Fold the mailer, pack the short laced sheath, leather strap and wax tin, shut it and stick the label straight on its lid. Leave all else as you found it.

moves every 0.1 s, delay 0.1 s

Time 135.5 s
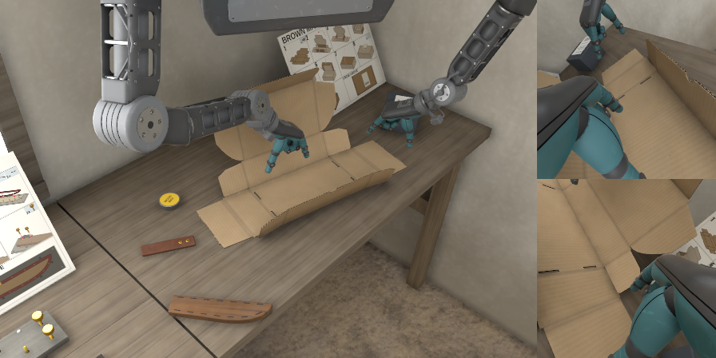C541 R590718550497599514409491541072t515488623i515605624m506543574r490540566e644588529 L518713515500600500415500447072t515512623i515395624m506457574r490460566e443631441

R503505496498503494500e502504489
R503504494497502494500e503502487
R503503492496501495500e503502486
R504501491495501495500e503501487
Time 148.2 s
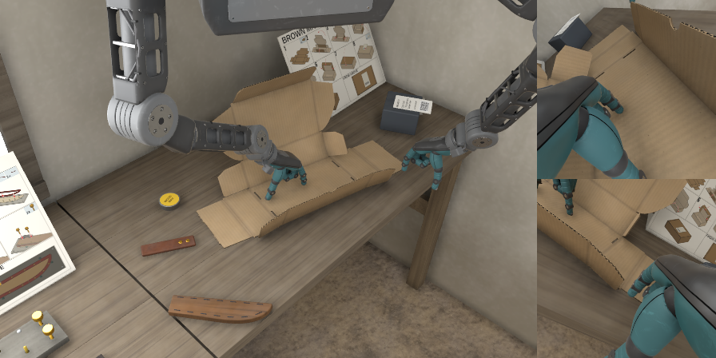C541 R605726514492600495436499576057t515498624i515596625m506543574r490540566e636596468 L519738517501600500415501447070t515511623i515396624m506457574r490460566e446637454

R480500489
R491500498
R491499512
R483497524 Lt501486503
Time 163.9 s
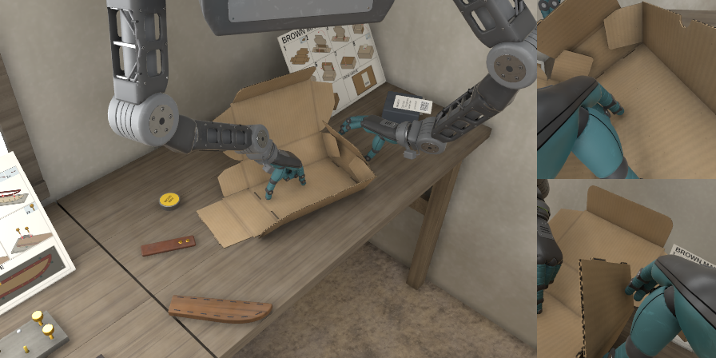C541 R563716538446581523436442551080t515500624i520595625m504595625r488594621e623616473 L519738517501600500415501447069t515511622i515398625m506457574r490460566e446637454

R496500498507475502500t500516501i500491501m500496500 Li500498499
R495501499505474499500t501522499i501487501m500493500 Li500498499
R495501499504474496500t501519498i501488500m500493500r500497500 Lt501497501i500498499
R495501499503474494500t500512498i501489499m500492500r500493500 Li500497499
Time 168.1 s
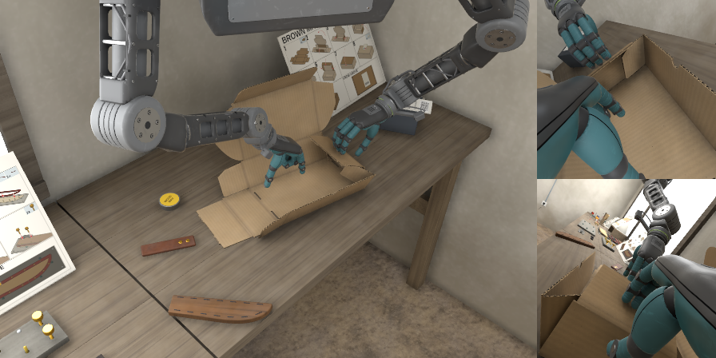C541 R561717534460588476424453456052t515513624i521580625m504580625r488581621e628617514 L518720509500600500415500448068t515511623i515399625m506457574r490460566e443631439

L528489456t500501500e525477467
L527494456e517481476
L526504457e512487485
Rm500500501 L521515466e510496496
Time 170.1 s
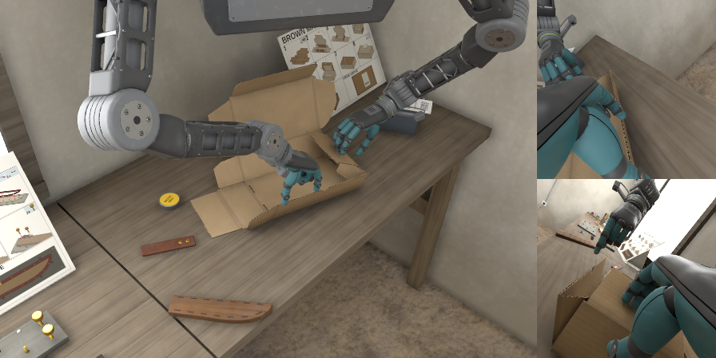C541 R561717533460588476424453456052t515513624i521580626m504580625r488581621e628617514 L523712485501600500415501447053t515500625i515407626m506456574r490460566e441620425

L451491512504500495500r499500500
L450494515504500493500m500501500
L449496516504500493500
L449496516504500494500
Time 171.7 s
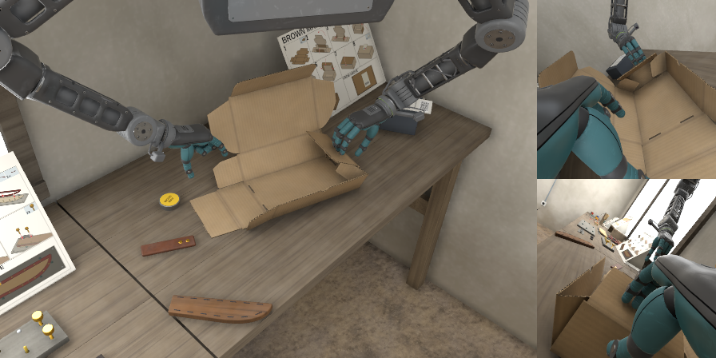C541 R561717533459588476424453456052t515513624i521580626m503581625r488581621e628617514 L465703502526595516419530450057t515502625i515404625m506457574r490460566e381597456

Rm501500501 L473512538
L480515543500500499500
L490514541
Rm500499500 L509509534
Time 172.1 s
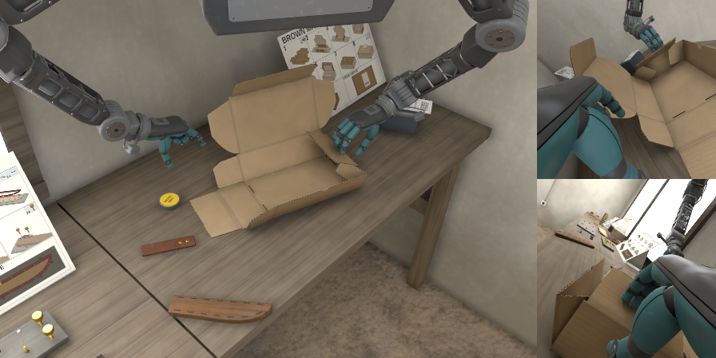C541 R561717534459588476424453456052t515513624i521580626m504581625r488581621e628617514 L452707518529594518420534451057t515502625i515404625m506457574r490460566e378597468

L525504526
L533500521
L533497513
L529493499
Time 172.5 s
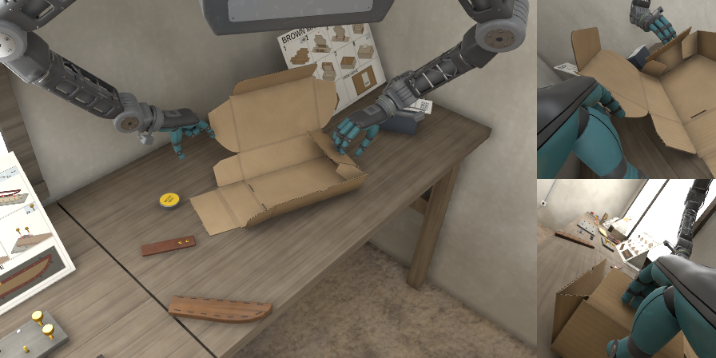C541 R561717533459588476424453456052t515513624i521580626m504580625r488581621e628617514 L461710530529594518420535451057t515502625i515404626m506457574r490460566e382604475

L523491487
L519492484
L516494485
L512496486
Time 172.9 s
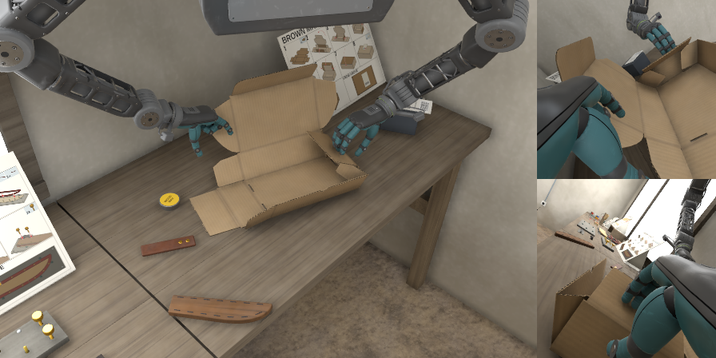C541 R561717533459588476424453456052t515513624i521580626m504580625r488581621e628617514 L471707527529594518420534451057t515502625i515404625m506457574r490460566e384607472

L508497486
L508497487
L508498487
L508498486
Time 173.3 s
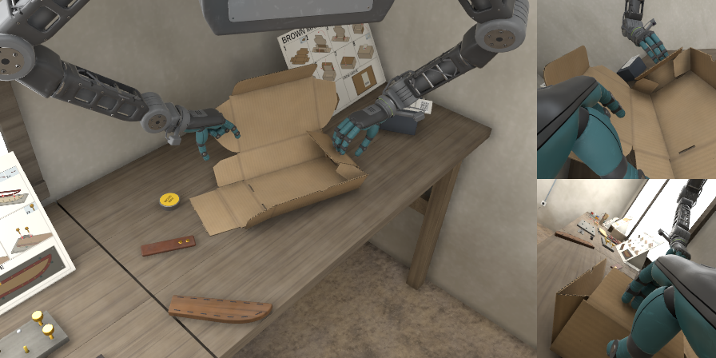C541 R561717533459588476424453456052t515513624i521580626m504580625r488581621e628617514 L476705521529594518420534450057t515502625i515404625m506457574r490460566e386608466

L508498486
Rm500499501 L508498486
L508497487
L508497487
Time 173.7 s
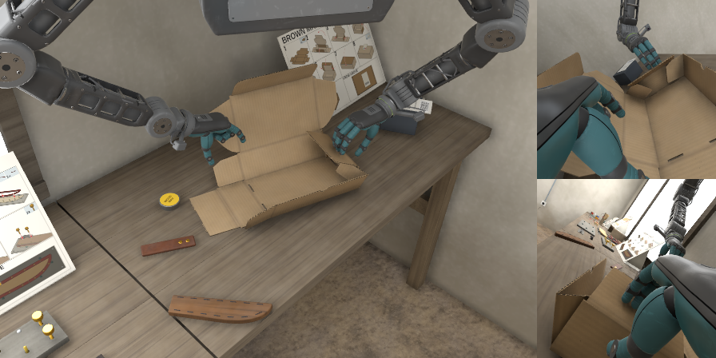C541 R561717533459588476424453456052t515513624i521580626m504581625r488581621e628617514 L479704515529594518420534451057t515502625i515404625m506457574r490460566e388608460

L508498487
L508498486
L507498489
Rm501499500
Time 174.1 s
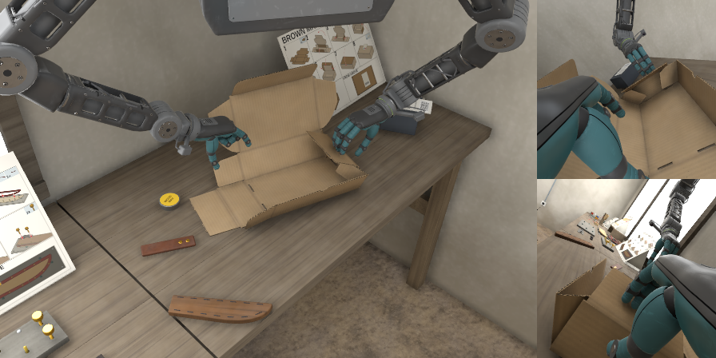C541 R561717533459588476424453456052t515513624i521580626m504580626r488581621e628617514 L483703510529594518420534450057t515502625i515404625m506457574r490460566e390609455

hold
hold
L500500499
Rm500499500
hold
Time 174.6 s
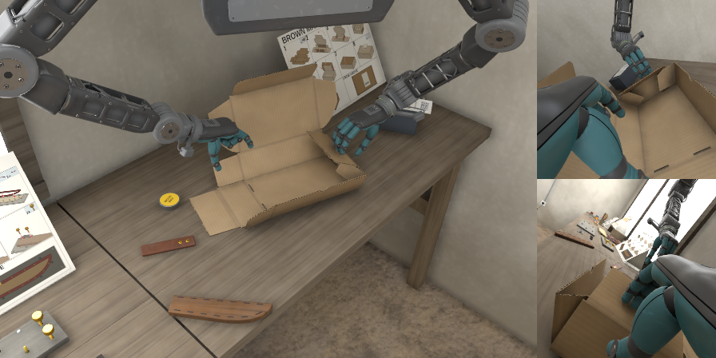C541 R561717534459588476424453456052t515513624i521580626m505580625r488581621e628617514 L484703508529594518420534450057t515502625i515404625m506457574r490460566e390609453

hold
Lt500502500i501497500m500499509r500501504
Lt500506499i503494499m499488532r500501521
Rm499499499 Lt500508499i505492499m498459547r498477548
Lt500508499i505493499m498446537r498442549
Lm499453517r498440530
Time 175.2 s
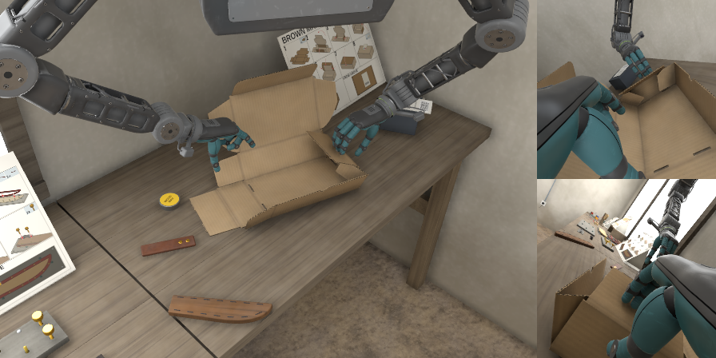C541 R561717533459588476424453456052t515513624i521580626m504580625r488581621e628617514 L484703508529594518420534450072t515508624i518398625m505444609r489459593e390609453

Lm500474502r500459507
Lm500489500r500483498
Rm500500501 Lr500492498
Lr500496499
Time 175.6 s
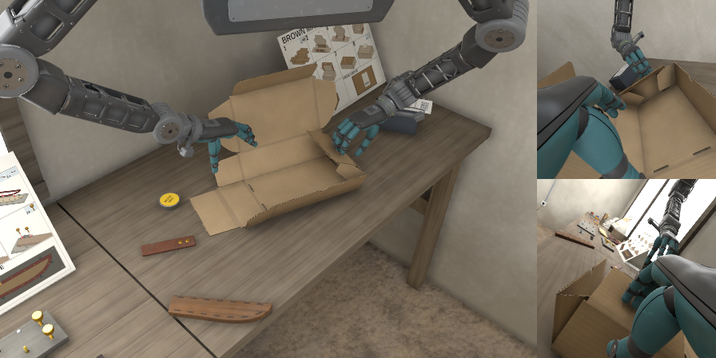C541 R561717533460588476424453456052t515513624i521580626m504580624r488581621e628617514 L484703508529594518420534450096t515512623i521394624m504395625r488397623e390609453

hold
hold
hold
Rm501499501 Le502501495
hold
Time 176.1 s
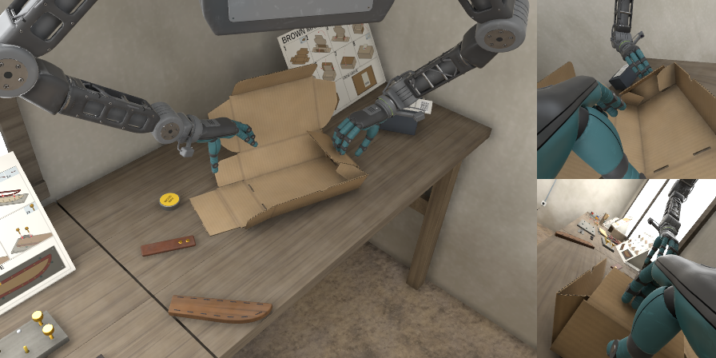C541 R561717533459588476424453456052t515513624i521580626m504580625r488581621e628617514 L484703508529594518420534450096t515512623i521394624m504394626r488393622e390609453

hold
hold
Le503500495
hold
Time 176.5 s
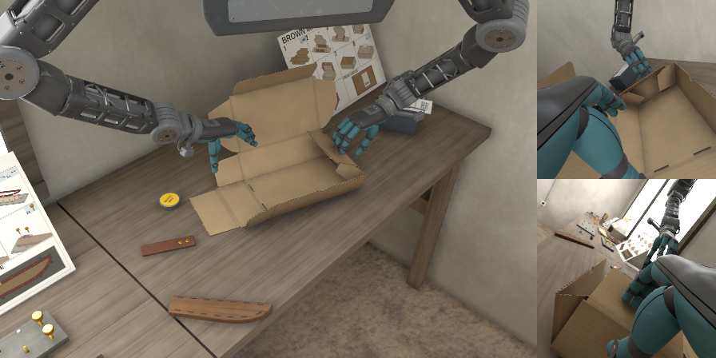C541 R561717534459588476424453456052t515513624i521580626m504580626r488581621e628617514 L484703508529594518420534450096t515512623i521394624m504394626r488393622e391609452

hold
L512501501495489502500t500495501i500503501m500502500r500502500e506507501
Rm499500500 L525502501490478504500t500493501i500505501m500505499r500505500
L532501501488473504500m500504500r500505500
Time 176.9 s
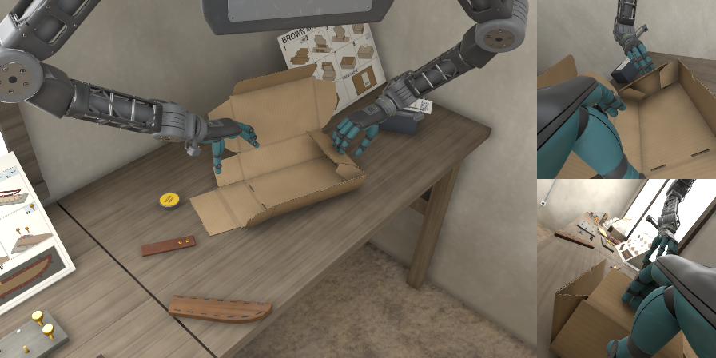C541 R560717533459588476424453456052t515513624i521580626m504580626r488581621e628617514 L487703508525595516425530440096t515509624i521396625m504395626r488395622e393610451

L530502499487474504500i500505500m500505500r500505500
L530502498487474504500t500495501i500503501m500501500
L530502499487474504500t500499500i500502500m500503500r500502500
L530502500487474504500
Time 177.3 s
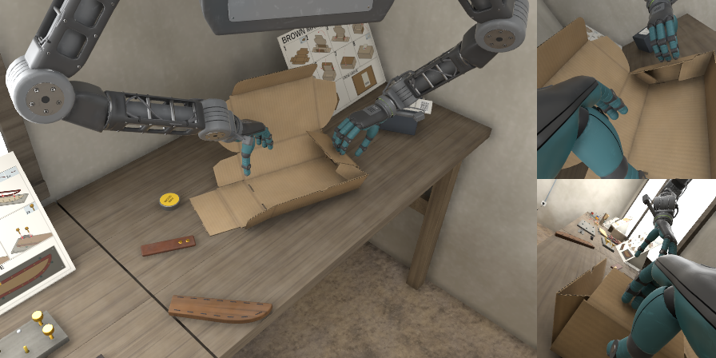C541 R561717533460588476424453456052t515513624i521580626m504580625r488581621e628617514 L501704508515599505454512412088t515503624i521401626m504400625r488400622e404620449

L529503500487474505500e553521486
L529503500487474505500
Rm501500500 L529502501487474504500
L529502500487474504500e561510495
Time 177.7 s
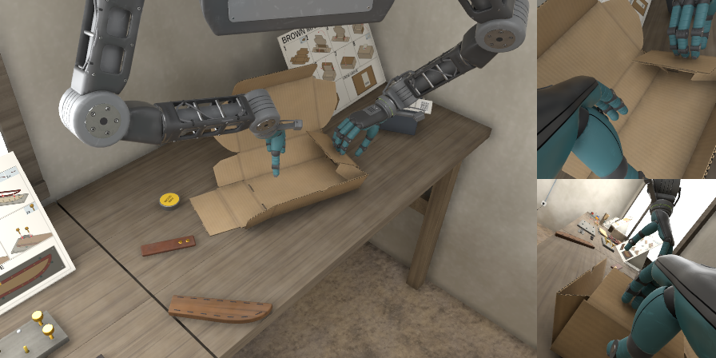C541 R561717533460588476424453456052t515513624i521580626m504581625r488581621e628617514 L513705507510599490492491401087t516504624i521402625m504402625r488401622e427629443

L529503500487474505500e558509503
Rm500499500 L529503501487475505500e558505506
L527506501488476504500e556501507
L518522500492484503500e538501511
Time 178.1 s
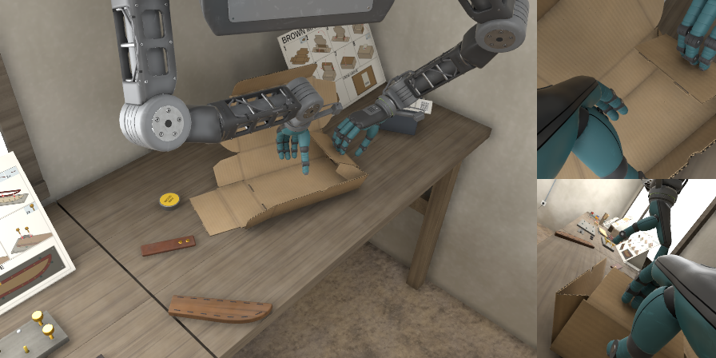C541 R561717534460588476424453456052t515513624i521580626m504581625r488581621e628617514 L526707507511596474531472409087t516504624i521402625m504402625r488401622e453633443

L507540500497493501500
L500547501
L500544500499500500500e499510526
L499535501497500499500e496510527
